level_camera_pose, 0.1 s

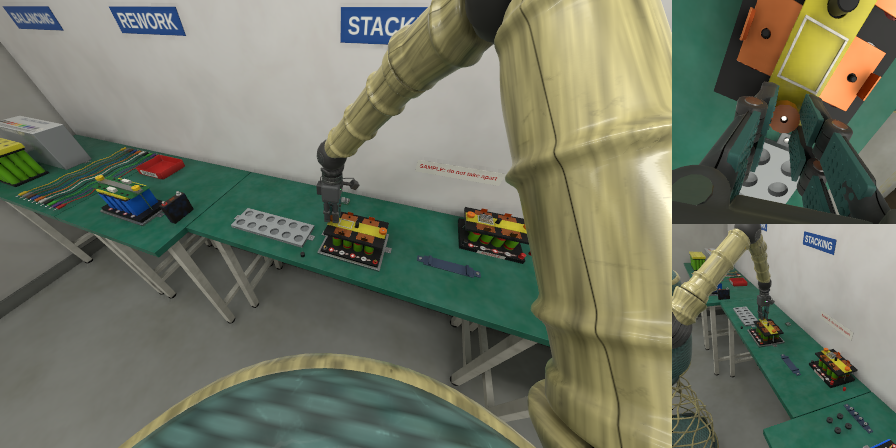R -12 536 593, -1 100 0, -19 -1 -98, 22. Camera 644, 0 70 71, 100 0 0
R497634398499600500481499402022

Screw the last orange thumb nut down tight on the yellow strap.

R497634398500600500443500418034
